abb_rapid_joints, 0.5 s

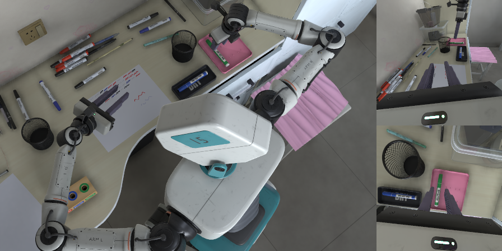R joints 90 100 -92 122 -97 80 39, 346 -468 833, 17 -5 -98, -28 -96 0, 34. L joints 76 37 -88 96 -47 34 -62, 483 -67 901, 4 -92 -40, -100 -4 0, 34. Torso joints 273. Base. Camera 15 337 2335, 14 -30 -94, -80 -60 7
T_ROB_R: MoveAbsJ [90.3,99.9,-92.3,121.9,-97.4,80.4,38.9], vmax, fine, tool0;
T_ROB_R: g_MoveTo 34.4;
T_ROB_L: MoveAbsJ [75.8,37.4,-87.6,95.5,-47.5,33.6,-61.8], vmax, fine, tool0;
T_ROB_L: g_MoveTo 34.3;
Set_torso [272.9];
Set_base [0.0,0.0,0.0];

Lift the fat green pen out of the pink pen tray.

T_ROB_R: MoveAbsJ [89.9,100.0,-92.7,121.8,-97.7,79.6,38.7], vmax, fine, tool0;
Set_base [-0.1,0.0,0.0];
